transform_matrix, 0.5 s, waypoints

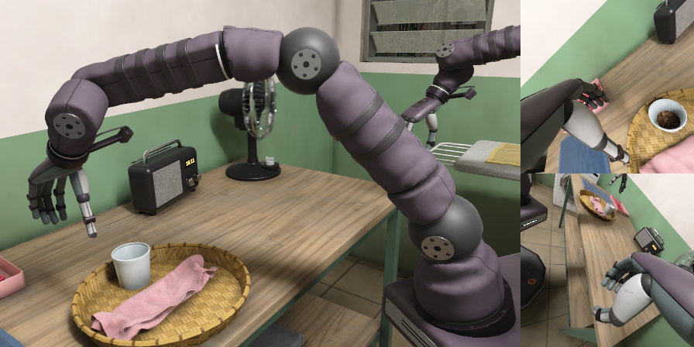R 519 -101 992, 0 0 -100, 7 100 0, 40, tips 15 14 140, 21 69 141, 4 69 140, -13 70 136, -27 73 121. L 344 791 1004, 0 0 -100, -84 -55 0, 101, tips 15 16 140, 21 -100 141, 4 -100 141, -13 -100 136, -27 -102 121. Camera -461 670 1339, 90 -28 -32, -30 -95 -3
right matrix: -0.998 0.067 -0.001 0.519 0.067 0.998 -0.004 -0.101 0.001 -0.004 -1.000 0.992; gripper: 0.040; thumb: 0.015 0.014 0.140; index: 0.021 0.069 0.141; middle: 0.004 0.069 0.140; ring: -0.013 0.070 0.136; little: -0.027 0.073 0.121
left matrix: 0.547 -0.837 -0.001 0.344 -0.837 -0.547 0.003 0.791 -0.003 -0.001 -1.000 1.004; gripper: 0.101; thumb: 0.015 0.016 0.140; index: 0.021 -0.100 0.141; middle: 0.004 -0.100 0.141; ring: -0.013 -0.100 0.136; little: -0.027 -0.102 0.121

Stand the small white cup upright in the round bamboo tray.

done
